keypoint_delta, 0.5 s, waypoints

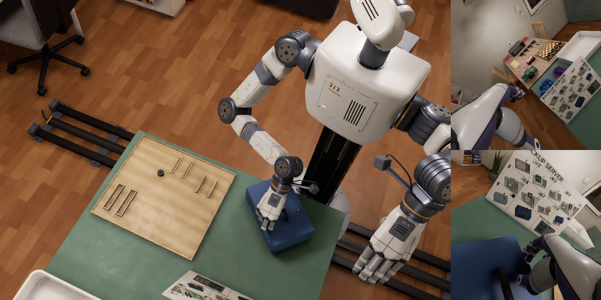R 192 1373 541, -3 100 -4, -47 -5 -88, 31, tips 16 23 125, 24 68 125, 6 70 125, -10 41 65, -21 39 59. L 338 884 284, 0 100 0, 62 0 79, 96, tips 15 12 123, 21 -106 124, 4 -106 125, -13 -107 122, -28 -104 102. Base. Camera 1487, 2 86 51, 100 -3 0

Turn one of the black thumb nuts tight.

R490500502465500493562499505t499501500i500501500m500499500r500500501l500500500 L497500501501499499501500499 B500500500
